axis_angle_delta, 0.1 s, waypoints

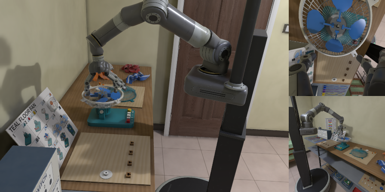R 614 142 238, -9 -2 -100, -86 -51 9, 128, tips 0 -78 176, 30 124 157, 0 73 178, -30 124 157. Base. Camera -50 1240 805, 32 -85 -42, -93 -37 6

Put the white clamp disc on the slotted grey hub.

position: -2.4 3.6 -1.6; rotation: 0.01 -0.01 1.00 9.6; gripper: 10.5; thumb: 0.0 0.9 0.0; index: 0.0 0.1 0.0; middle: 0.0 -1.6 0.0; ring: 0.0 0.0 0.1
base: 0.0 0.0 0.0
